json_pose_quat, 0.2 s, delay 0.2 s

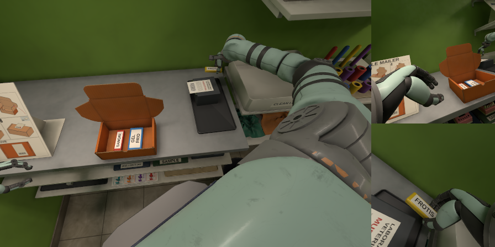R 510 -560 993, 5 7 -100, 80 -60 0, 25, tips 13 21 104, 18 58 105, 3 58 105. L 428 243 1050, 0 -71 -71, -85 37 -37, 22, tips 13 -22 105, 18 -56 105, 4 -57 105. Base. Head -35 56. Camera 56 -42 1525, 44 -32 -84, -58 -81 1
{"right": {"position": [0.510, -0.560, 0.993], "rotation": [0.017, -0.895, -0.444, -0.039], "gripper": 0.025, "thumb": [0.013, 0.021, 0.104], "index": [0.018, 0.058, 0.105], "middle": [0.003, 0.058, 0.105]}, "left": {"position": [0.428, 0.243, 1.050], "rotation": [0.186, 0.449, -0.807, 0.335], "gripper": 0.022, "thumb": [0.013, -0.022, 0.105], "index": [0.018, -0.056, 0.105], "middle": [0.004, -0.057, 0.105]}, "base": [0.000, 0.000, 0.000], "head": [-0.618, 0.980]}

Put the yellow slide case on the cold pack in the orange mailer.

{"right": {"position": [0.452, -0.484, 1.009], "rotation": [0.019, -0.891, -0.452, -0.038], "gripper": 0.010, "thumb": [0.015, 0.040, 0.098], "index": [0.018, 0.045, 0.101], "middle": [0.003, 0.052, 0.103]}, "left": {"position": [0.426, 0.243, 1.051], "rotation": [0.185, 0.449, -0.807, 0.335]}}
